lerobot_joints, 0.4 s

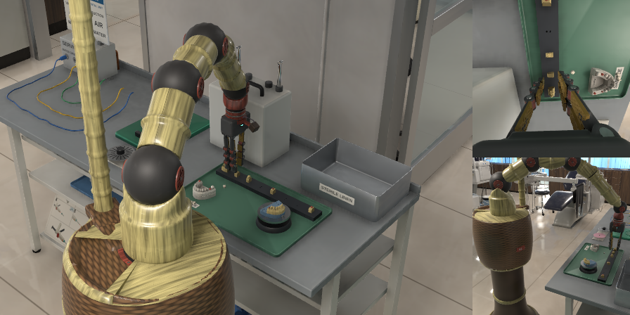R joints -47 57 21 58 0 44 -63, 530 542 69, 0 -1 -100, -94 -35 1, 32. Torso joints 418. Base. Camera -417 -1182 1355, 41 74 -54, 88 -48 0
{"j1.pos": -47.4, "j2.pos": 57.4, "j3.pos": 21.4, "j4.pos": 57.6, "j5.pos": -0.3, "j6.pos": 43.6, "j7.pos": -62.6, "grip.pos": 24, "t1.pos": 418.2, "forward.pos": 0.0, "left.pos": 0.0, "turn_left.pos": 0.0}

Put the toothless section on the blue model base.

{"j1.pos": -47.4, "j2.pos": 59.0, "j3.pos": 21.4, "j4.pos": 56.6, "j5.pos": -0.3, "j6.pos": 43.0, "j7.pos": -62.6, "grip.pos": 24, "t1.pos": 418.2, "forward.pos": 0.1, "left.pos": -0.2, "turn_left.pos": 0.0}
